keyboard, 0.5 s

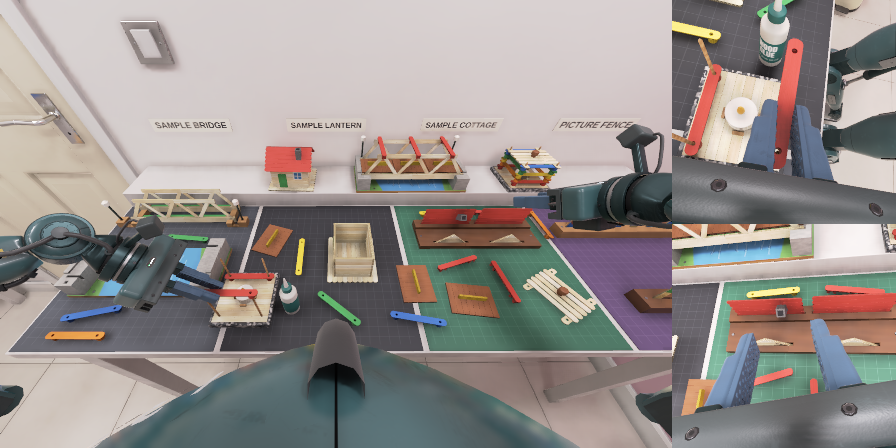R 374 302 355, -16 64 75, 98 0 21, 44. L -221 400 218, 72 69 1, 0 1 -100, 13. Base. Head 0 46. Camera 514, 0 72 69, 100 0 0

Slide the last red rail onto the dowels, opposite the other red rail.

L> f8 x5
